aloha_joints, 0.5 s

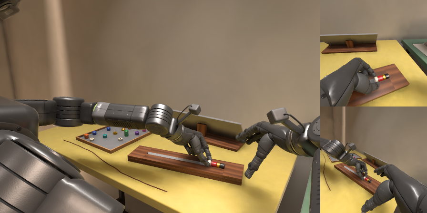R joints 48 53 -9 91 102 -73 -12, 546 -293 134, 1 58 -81, 81 47 35, 96, tips 15 -12 123, 21 106 124, 4 106 125, -13 107 122, -28 104 102. L joints 89 4 -85 77 38 -61 109, 625 -156 38, 12 -56 -82, -97 -25 2, 8, tips 14 -31 125, 16 -63 126, 6 -44 70, -10 -41 63, -21 -39 57. Torso joints 169. Base. Camera -7 -450 407, 76 59 -27, 61 -79 0
[1.546, 0.062, -1.485, 1.337, 0.657, -1.070, 1.907, 0.08, 0.014, -0.031, 0.125, 0.016, -0.063, 0.126, 0.006, -0.044, 0.070, -0.010, -0.041, 0.063, -0.021, -0.039, 0.057, 0.831, 0.925, -0.165, 1.595, 1.779, -1.276, -0.202, 1.00, 0.015, -0.012, 0.123, 0.021, 0.106, 0.124, 0.004, 0.106, 0.125, -0.013, 0.107, 0.122, -0.028, 0.104, 0.102, 0.169, 0.000, 0.000, 0.000]

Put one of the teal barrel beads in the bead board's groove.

[1.593, 0.081, -1.463, 1.369, 0.712, -1.137, 1.862, 0.24, 0.015, -0.021, 0.124, 0.015, -0.073, 0.125, 0.006, -0.044, 0.073, -0.010, -0.041, 0.065, -0.021, -0.039, 0.059, 0.831, 0.925, -0.165, 1.596, 1.779, -1.276, -0.201, 1.00, 0.015, -0.012, 0.123, 0.021, 0.106, 0.124, 0.004, 0.106, 0.125, -0.013, 0.107, 0.122, -0.028, 0.104, 0.102, 0.169, 0.000, 0.000, 0.000]
